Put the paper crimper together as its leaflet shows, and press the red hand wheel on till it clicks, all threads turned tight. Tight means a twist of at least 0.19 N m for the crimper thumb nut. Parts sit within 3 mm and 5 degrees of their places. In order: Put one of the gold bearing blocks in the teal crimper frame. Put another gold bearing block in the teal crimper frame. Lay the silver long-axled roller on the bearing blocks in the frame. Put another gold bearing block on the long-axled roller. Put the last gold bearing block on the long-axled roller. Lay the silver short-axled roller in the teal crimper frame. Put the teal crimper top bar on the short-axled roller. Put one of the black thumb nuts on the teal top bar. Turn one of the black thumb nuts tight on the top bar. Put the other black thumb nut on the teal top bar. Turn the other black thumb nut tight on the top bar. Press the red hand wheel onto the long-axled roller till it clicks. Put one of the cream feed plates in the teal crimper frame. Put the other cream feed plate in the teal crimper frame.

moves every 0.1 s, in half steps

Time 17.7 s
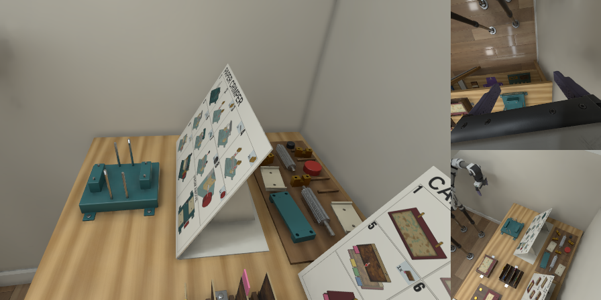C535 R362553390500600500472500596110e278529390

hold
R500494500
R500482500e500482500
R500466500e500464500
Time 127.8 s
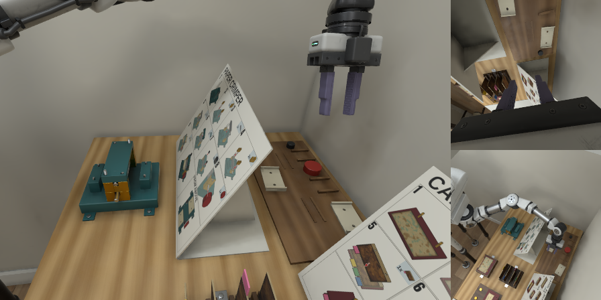C535 R553552359507594466597501524038e459504380

hold
hold
hold
hold
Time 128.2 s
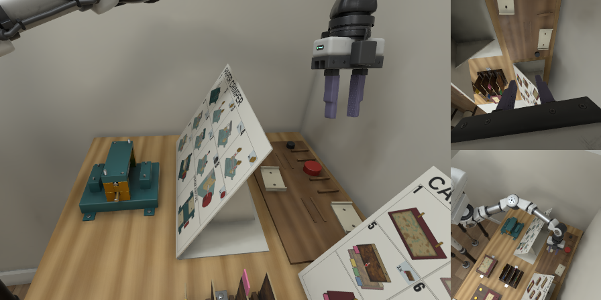C535 R555553359509594467596500528038e459504380

R502508498
R511526491498500502500e513508492
R520554482493500505500e527516479
R529580473491500505500e540524471
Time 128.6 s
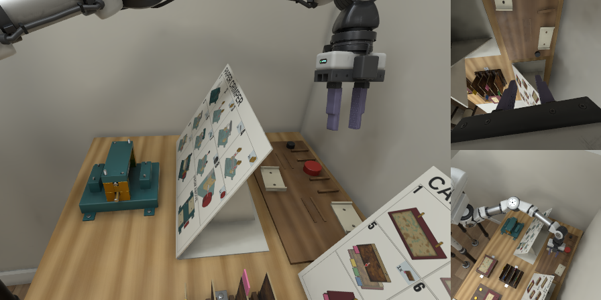C535 R558560357507593464596503528038e462506378

R536600468493500505500e549534462
R540610467495498505500e554540452
R542612469e555542444
R542610471502498500500e552542440
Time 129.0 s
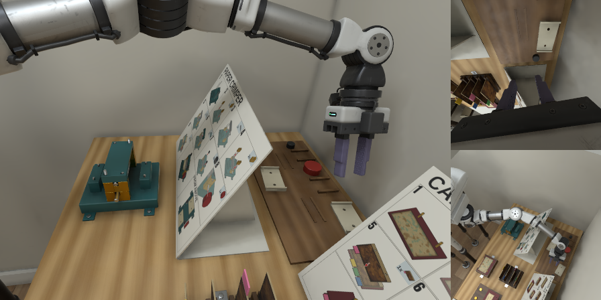C535 R566582350505592461596507529038e473514368

R543598475504500497500e546540439
R539582480507500493500e541534446
R534562486509500493500e530526451
R526544489509500493500e522518464
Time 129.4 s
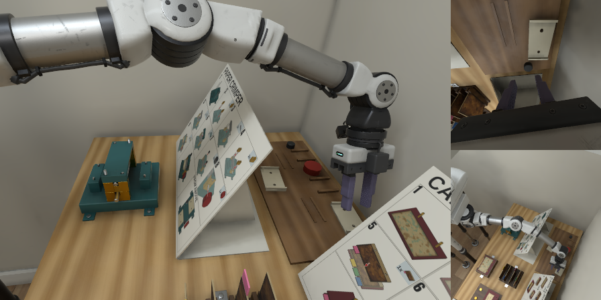C535 R574598346508593465596502529038e481522357

R519522494
R508510499
R502502500502500498500
hold
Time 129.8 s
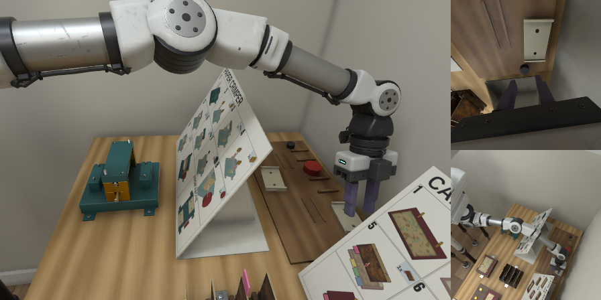C535 R576600346510594467596500529038e483523354

hold
R501526492
R502550486498502500500e504544500
R503570476e506562497
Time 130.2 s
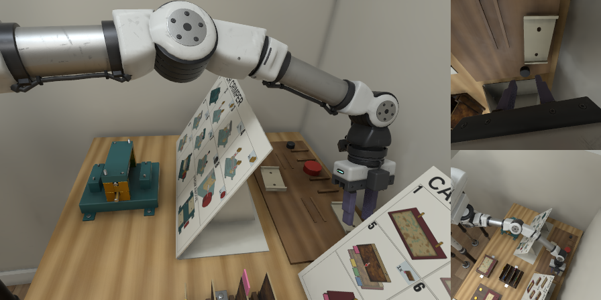C535 R576606344510594467596500528038e483527354

R503568476
R503554476
R504534484e501536494
R501518492e498522502
